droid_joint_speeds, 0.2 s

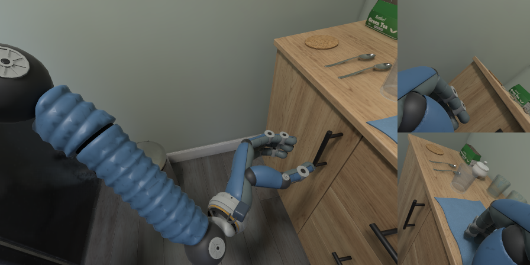R joints 135 3 -3 115 -8 18 4, 682 -301 835, 0 0 -100, 100 0 0, 154, tips 26 -17 196, 37 167 199, 7 168 200, -22 168 194. L joints 70 3 46 77 -13 82 40, 782 -55 692, 76 -63 -18, -64 -77 0, 55, tips 26 -35 198, 37 -115 200, 7 -116 200, -22 -116 194. Torso joints 212. Camera 418 -94 1144, 49 49 -72, 59 -79 -14

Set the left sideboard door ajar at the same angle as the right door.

[0.00, 0.00, 0.00, 0.00, 0.00, 0.00, 0.00, 0.00, 0.000, 0.000, 0.000, 0.000, 0.000, 0.000, 0.000, 0.000, 0.000, 0.000, 0.000, 0.000, 0.00, -0.01, 0.00, -0.02, 0.01, -0.01, 0.00, 0.67, 0.000, -0.022, 0.000, 0.000, 0.016, 0.000, 0.000, 0.021, 0.000, 0.000, 0.015, 0.000, 0.000]
